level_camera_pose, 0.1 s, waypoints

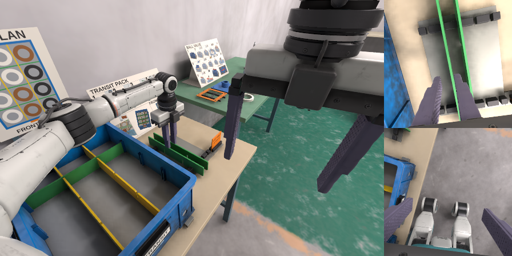R 126 204 186, 0 100 0, 89 0 -47, 128. L -90 468 548, -1 100 0, 65 1 76, 24. Base. Camera 1292, 0 58 81, 100 0 0
R532551297500600500589500453128 L478617387499600500565501576024 B500500500

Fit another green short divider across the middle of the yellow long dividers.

R532551296500600500589500453128 L479619388500600500562500579024
